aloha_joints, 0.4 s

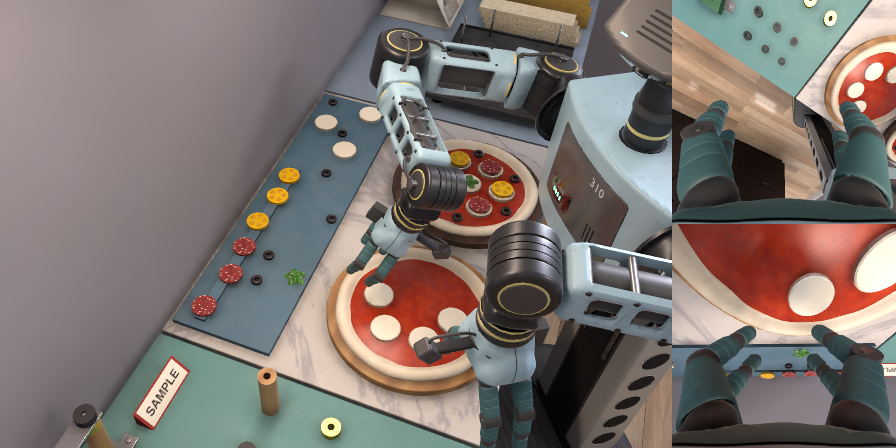R joints 99 21 -93 110 77 -101 32, 444 -50 75, 35 -23 -91, 56 83 1, 57, tips 18 -37 131, 19 37 131, -19 35 131, -19 -35 131. L joints -10 135 28 96 -44 95 -66, 417 318 266, 0 0 -100, 0 -100 0, 112, tips 19 66 131, 19 -66 131, -19 -66 131, -19 66 131. Torso joints 617. Base. Camera 676 659 964, -16 -66 -73, -98 22 2
[-0.179, 2.357, 0.483, 1.677, -0.776, 1.661, -1.154, 1.00, 0.019, 0.066, 0.131, 0.019, -0.066, 0.131, -0.019, -0.066, 0.131, -0.019, 0.066, 0.131, 1.725, 0.359, -1.615, 1.927, 1.343, -1.757, 0.555, 0.51, 0.018, -0.037, 0.131, 0.019, 0.037, 0.131, -0.019, 0.035, 0.131, -0.019, -0.035, 0.131, 0.617, 0.000, 0.000, 0.000]

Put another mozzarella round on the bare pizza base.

[-0.179, 2.355, 0.482, 1.680, -0.778, 1.659, -1.154, 1.00, 0.019, 0.066, 0.131, 0.019, -0.066, 0.131, -0.019, -0.066, 0.131, -0.019, 0.066, 0.131, 1.738, 0.775, -1.627, 2.178, 1.335, -1.718, 0.402, 0.51, 0.018, -0.037, 0.131, 0.019, 0.036, 0.131, -0.019, 0.036, 0.131, -0.019, -0.035, 0.131, 0.618, 0.000, 0.000, 0.000]
